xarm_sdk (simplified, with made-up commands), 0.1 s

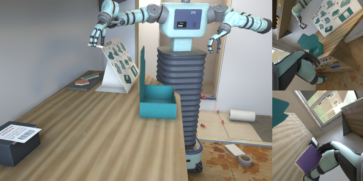R 537 -578 280, 10 -20 -97, 91 -38 17, 69, tips 13 -5 105, 17 76 105, 3 77 105. L 408 54 221, 17 0 -98, -33 94 -5, 36, tips 13 -15 105, 18 -64 105, 4 -64 105. Base. Camera 1513 -504 416, -93 10 -35, 10 99 0
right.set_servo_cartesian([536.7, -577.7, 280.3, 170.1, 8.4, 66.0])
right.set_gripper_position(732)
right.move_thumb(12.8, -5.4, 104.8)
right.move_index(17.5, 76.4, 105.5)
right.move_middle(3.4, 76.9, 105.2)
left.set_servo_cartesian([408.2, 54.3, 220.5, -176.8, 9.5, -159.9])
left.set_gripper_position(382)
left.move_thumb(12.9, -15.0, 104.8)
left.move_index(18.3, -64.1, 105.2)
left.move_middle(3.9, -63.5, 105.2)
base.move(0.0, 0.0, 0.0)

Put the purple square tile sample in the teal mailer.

right.set_servo_cartesian([563.1, -534.4, 291.3, 168.5, 9.1, 66.0])
right.set_gripper_position(577)
right.move_thumb(13.8, 28.7, 105.8)
right.move_index(17.0, 54.5, 103.7)
right.move_middle(3.6, 64.7, 104.0)
left.set_servo_cartesian([407.9, 54.3, 220.6, -176.8, 9.4, -159.9])
left.move_thumb(12.8, -14.3, 104.8)
left.move_index(18.2, -64.3, 105.6)
left.move_middle(3.9, -63.6, 105.2)
base.move(0.1, 0.1, 0.0)
